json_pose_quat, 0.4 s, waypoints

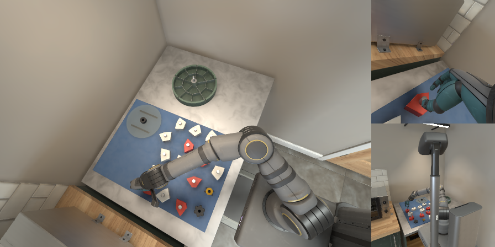R 585 174 83, -6 17 -98, 94 34 0, 15, tips 13 20 104, 13 59 105, 5 36 62. Base. Camera 344 71 855, 24 -28 -93, -90 -43 -10
{"arm": {"position": [0.585, 0.174, 0.083], "rotation": [0.074, -0.573, -0.815, -0.051], "gripper": 0.015, "thumb": [0.013, 0.020, 0.104], "index": [0.013, 0.059, 0.105], "middle": [0.005, 0.036, 0.062]}, "base": [0.000, 0.000, 0.000]}

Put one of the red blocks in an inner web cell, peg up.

{"arm": {"position": [0.584, 0.172, 0.066], "thumb": [0.013, 0.021, 0.104], "index": [0.013, 0.058, 0.105], "middle": [0.004, 0.036, 0.062]}}
